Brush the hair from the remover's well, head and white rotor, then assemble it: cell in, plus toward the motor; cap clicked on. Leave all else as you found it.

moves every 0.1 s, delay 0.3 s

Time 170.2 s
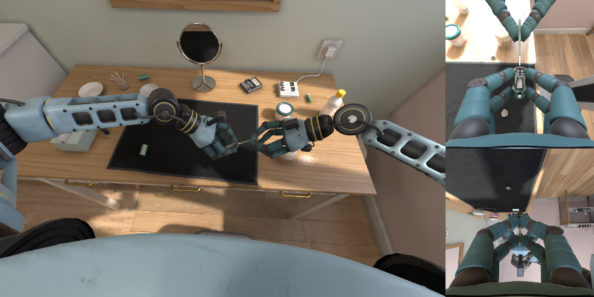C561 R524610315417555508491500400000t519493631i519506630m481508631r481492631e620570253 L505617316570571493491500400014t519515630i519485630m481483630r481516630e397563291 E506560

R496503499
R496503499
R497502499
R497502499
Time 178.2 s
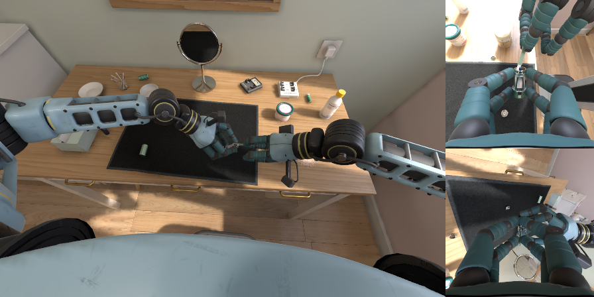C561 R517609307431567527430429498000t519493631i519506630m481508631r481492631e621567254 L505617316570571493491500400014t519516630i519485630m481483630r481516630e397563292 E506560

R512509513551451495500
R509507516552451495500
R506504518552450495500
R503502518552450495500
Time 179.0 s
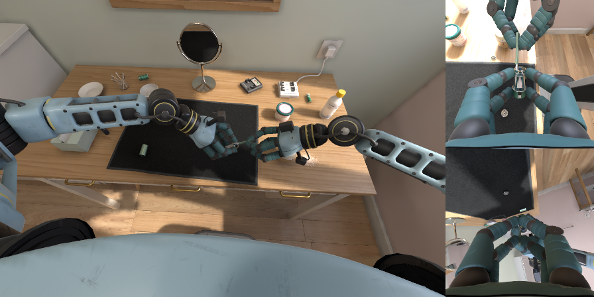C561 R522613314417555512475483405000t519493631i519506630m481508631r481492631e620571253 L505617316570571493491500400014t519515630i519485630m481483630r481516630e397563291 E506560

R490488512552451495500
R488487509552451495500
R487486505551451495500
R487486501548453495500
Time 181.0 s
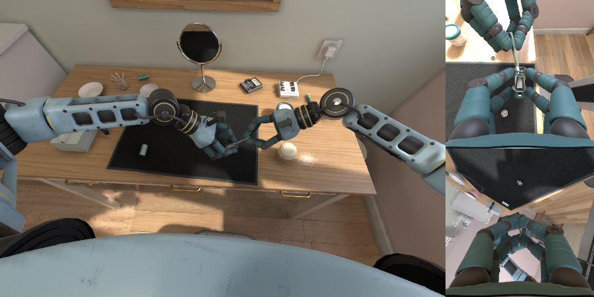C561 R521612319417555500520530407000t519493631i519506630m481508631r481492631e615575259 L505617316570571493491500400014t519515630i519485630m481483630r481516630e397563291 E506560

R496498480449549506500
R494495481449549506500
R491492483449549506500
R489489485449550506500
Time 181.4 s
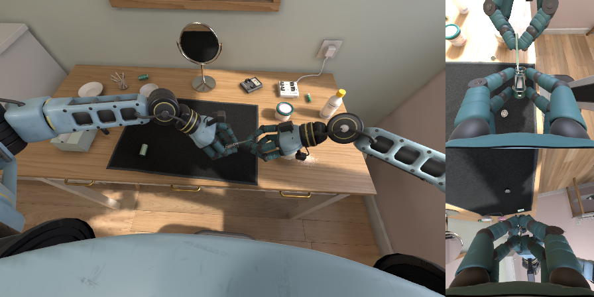C561 R522613314418555515469479407000t519493631i519506630m481508631r481492631e620570253 L505617316570571493491499400014t519515630i519485630m481483630r481516630e397563291 E506560

R487487489449550506500
R487488493454545505500
R495495498481519502500
R503503501513488499500
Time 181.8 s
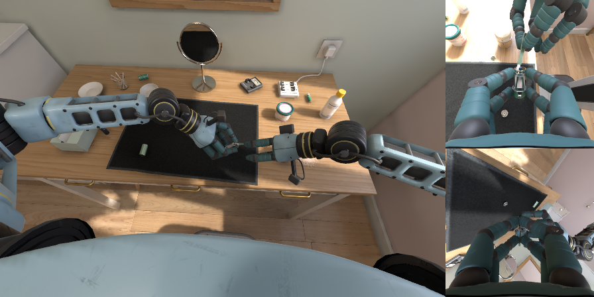C561 R518610308427564526431433473000t519493631i519506630m481508631r481492631e622565252 L505617316570571493491500400014t519515630i519485630m481483630r481516630e397563291 E506560

R510509505537464497500
R512511508547454496500 Lt500485494i500526487r500468480
R512509513551451495500
R509508516552451495500
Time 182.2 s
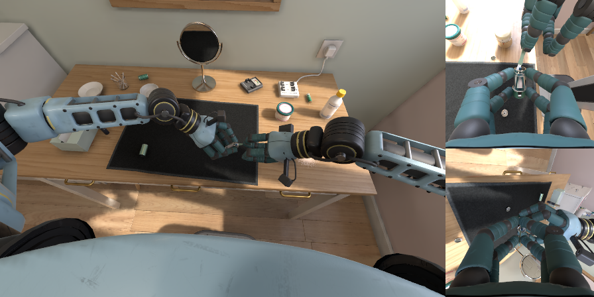C561 R518609308429565526430430484000t519493631i519506630m481508631r481492631e621566253 L505617316570571493491499400014t519515630i519485630m481483630r481516630e397563291 E506560

R506504518552450495500
R503502517549453496500
R502498511536466497500
R503496505
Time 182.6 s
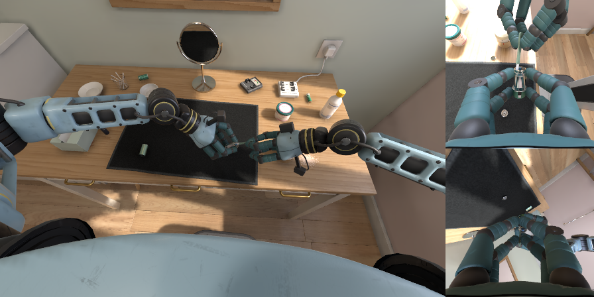C561 R521612313418556516462469413000t519493631i519506630m481508631r481492631e621568252 L505617316570571493491500400014t519515630i519485630m481483630r481516630e397563291 E506560

R505493500
R507492497
R506493493
R503496490
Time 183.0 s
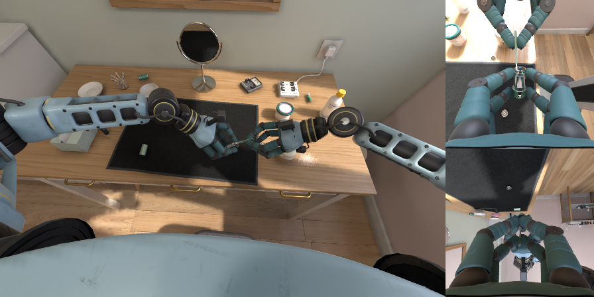C561 R523611316416554508490499401000t519493631i519506630m481508631r481492631e619571254 L505617316570571493491500400014t519515630i519485630m481483630r481516630e397563291 E506560

R499500492
R496502495500499500500
R494505498
R494506499
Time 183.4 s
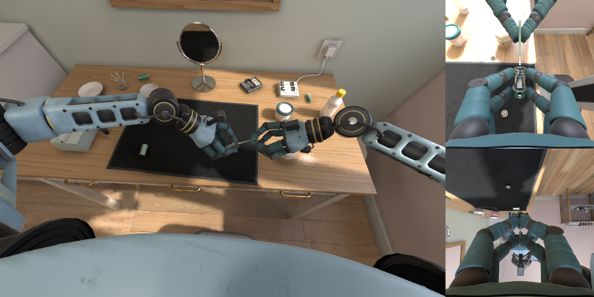C561 R524610314416554509489500401000t519493631i519506630m481508631r481492631e621570252 L505617316570571493491500400014t519515630i519485630m481483630r481516630e397563291 E506560

R494505499
R496503500503498500500
R498502505517484498500
R499500511533469497500
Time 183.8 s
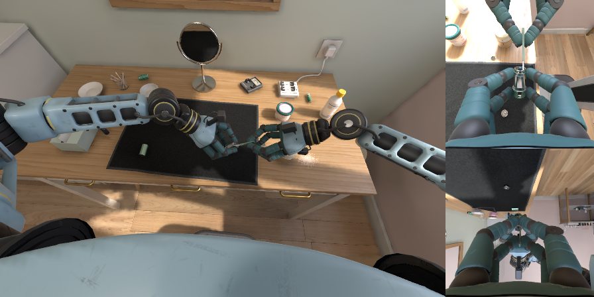C561 R522612313416554508490500400000t519493631i519506630m481508631r481492631e620571253 L505617316570571493491500400014t519515630i519485630m481483630r481516630e397563291 E506560

R498497516544457496500e483510526
R496495517549452495500e481508530
R494492516551451495500e479505532
R492490514551451495500e479503531
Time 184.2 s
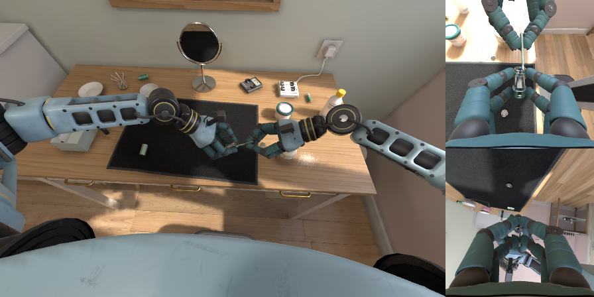C561 R522612316416554502512522403000t519493631i519506630m481508631r481492631e618573256 L505617316570571494491500400014t519515630i519485630m481483630r481516630e397563292 E506560

R490488511551451495500e480499529
R490488508546456495500
R496495502519483498500
R503503497487513501500
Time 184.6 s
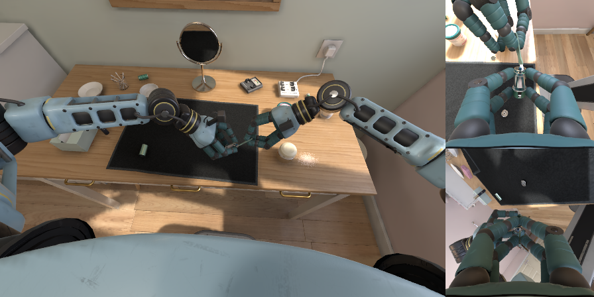C561 R520610321422562489558565451000t519493631i519506630m481508631r481492631e612575265 L505617316570571493491500400014t519515630i519485630m481483630r481516630e397563291 E506560

R509509491463537504500
R510510487452546505500
R509509484449549505500
R506507482449549505500
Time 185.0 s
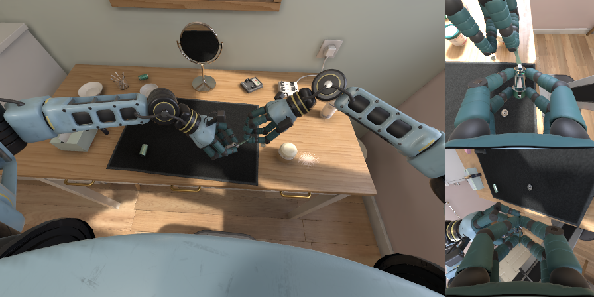C561 R520609321424564489563568462000t519493631i519506630m481508631r481492631e610575268 L505617316570571493491500400014t519515630i519485630m481483630r481516630e397563291 E506560

R503505481449550505500
R500503480449550505500
R497499480449550506500
R494496480449549506500
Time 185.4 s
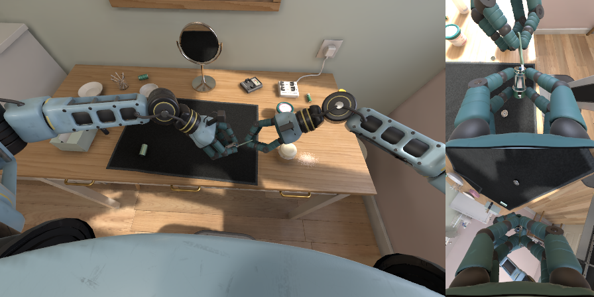C561 R521612317417556498527536411000t519493631i519506630m481508631r481492631e615574261 L505617316570571493491500400014t519515630i519485630m481483630r481516630e396563291 E506560

R492493482449549506500
R489491484449549506500
R487489488449549506500
R486487491450549506500
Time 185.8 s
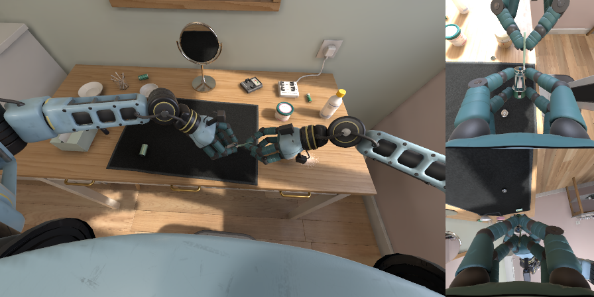C561 R521612311418555514470479407000t519493631i519506630m481508631r481492631e621569252 L505617316570571493491500400014t519515630i519485630m481483630r481516630e397563291 E506560

R487487495454545505500
R489488499459540504500e492501519
R491491501468532503500e491512515
R498498500493508501500e495512501
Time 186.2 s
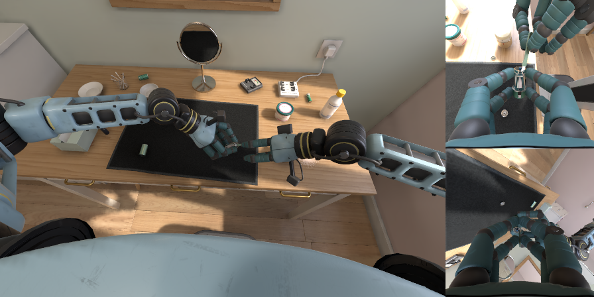C561 R517608307427563526432433470000t519493631i519506630m481508631r481492631e622566253 L505617316570571493491499400014t519515630i519485630m481483630r481516630e397563291 E506560

R505506499519481498500
R511511499539461496500
R514513502548453496500
R513512507551451496500
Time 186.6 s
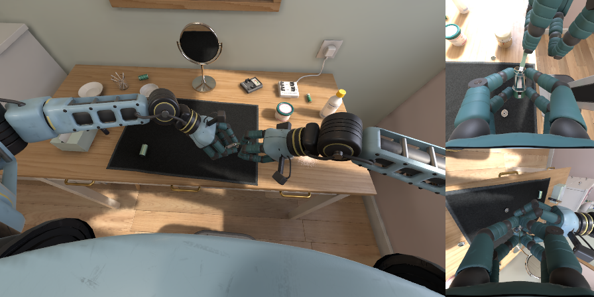C561 R515607307430566527430429493000t519493631i519506630m481508631r481492631e620569254 L505617316570571493491499400014t519515630i519485630m481483630r481516630e397563291 E506560

R512511511552451496500
R510508514552451495500
R508506516552451495500
R505503517552450495500
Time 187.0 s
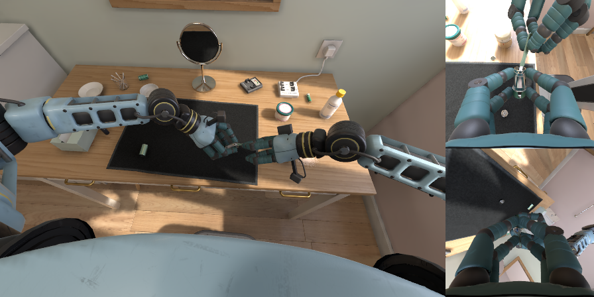C561 R519610309421558521446451431000t519493631i519506630m481508631r481492631e622568250 L505617316570571493491500400014t519515630i519485630m481483630r481516630e397563292 E506560

R502500518552450495500
R499497518552450495500
R497495517549453496500
R497496511535466497500
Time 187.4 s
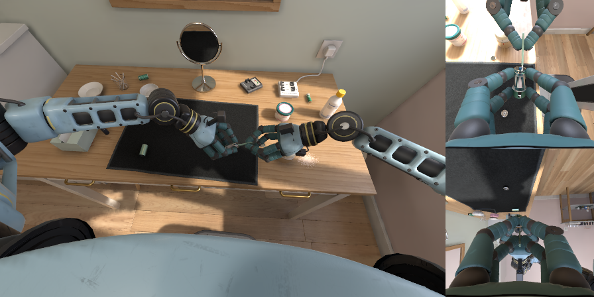C561 R522613314416554506496505400000t519493631i519506630m481508631r481492631e619573253 L505617316570571493491500400014t519515630i519485630m481483630r481516630e397563291 E506560

R498497505
hold
hold
R500500499501500500500
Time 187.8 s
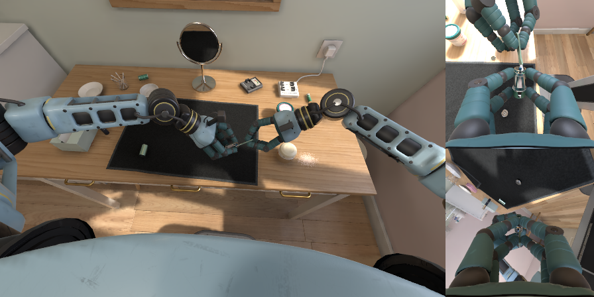C561 R521612319419558493542550425000t519493631i519506630m481508631r481492631e613577261 L505617316570571493491500400014t519515630i519485630m481483630r481516630e397563291 E506560

R500500499
hold
hold
R497496503516484498500
R493492507533468496500
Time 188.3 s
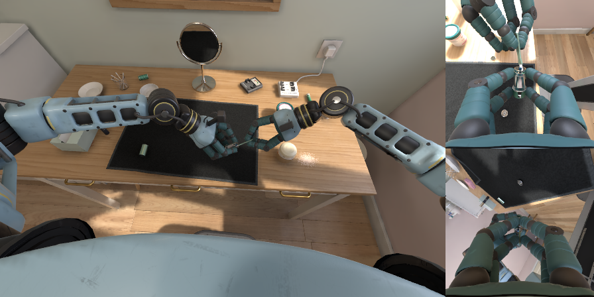C561 R521611319419558493544553428000t519493631i519506630m481508631r481492631e612577262 L505617316570571493491500400014t519515630i519485630m481483630r481516630e397563291 E506560

R490488510546456495500
R489488508544457496500
R496495502518483498500
R503503496487513501500
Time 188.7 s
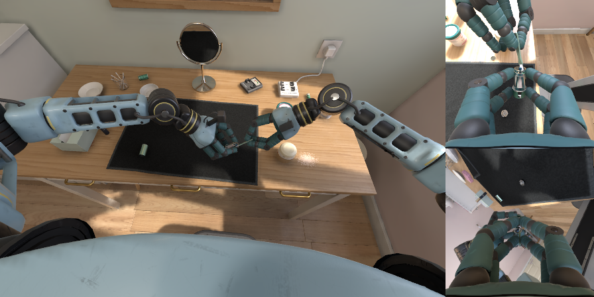C561 R520611320421561490555562443000t519493631i519506630m481508631r481492631e611578265 L505617316570572493491500400014t519515630i519485630m481483630r481516630e397563291 E506560

R509509491463537504500
R511510488453546505500
R509509485449549505500e521495472
R506507482449549505500
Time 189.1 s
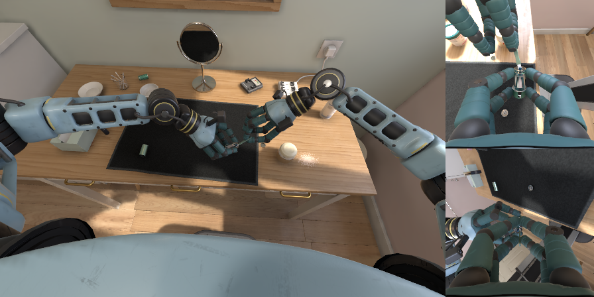C561 R519609322426566487567571478000t519493631i519506630m481508631r481492631e608577269 L505617316570571493491500400014t519515630i519485630m481483630r481516630e397563291 E506560

R503505480449550505500
R500502480449550505500
R497499480449550506500
R494496481449549506500
